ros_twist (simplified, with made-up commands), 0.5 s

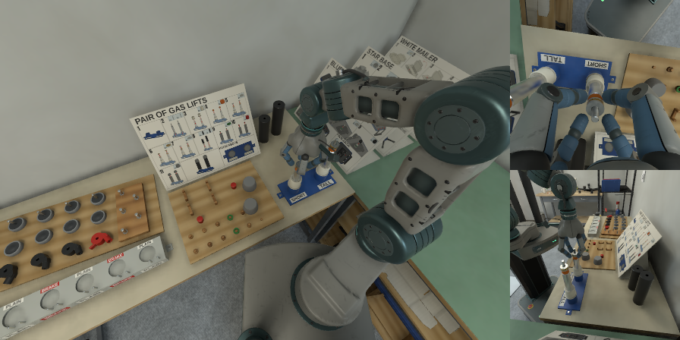R 429 21 188, 0 0 -100, 17 99 0, 38, tips 0 -28 157, 28 0 157, 0 28 157, -28 0 157. Base. Head 1 57. Camera 10 164 787, 55 1 -84, 2 -100 0

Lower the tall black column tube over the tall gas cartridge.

twist: {linear: {x: 0.030, y: 0.007, z: 0.114}, angular: {x: 0.00, y: -0.03, z: -0.02}}
gripper: {position: 0.067}
thumb: {thumb_x: 0.000, thumb_y: -0.029, thumb_z: 0.000}
index: {index_x: 0.030, index_y: 0.000, index_z: 0.000}
middle: {middle_x: 0.000, middle_y: 0.030, middle_z: 0.000}
ring: {ring_x: -0.030, ring_y: 0.000, ring_z: 0.000}
cmd_vel: {linear: {x: 0.000, y: 0.000}, angular: {z: 0.000}}
head: {pan: 0.00, tilt: 0.00}
